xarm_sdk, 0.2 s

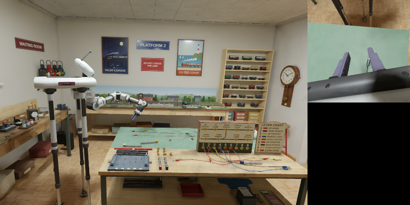R 660 -97 165, -63 10 -77, 16 99 -1, 44. Base. Camera -177 -1907 766, 52 83 -20, 85 -52 3
arm.set_servo_cartesian([660.0, -96.9, 164.9, -179.4, -39.8, 170.2])
arm.set_gripper_position(337)
base.move(0.0, 0.0, 0.0)

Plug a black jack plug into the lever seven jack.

arm.set_servo_cartesian([668.8, -95.6, 116.4, -179.7, -43.3, 156.9])
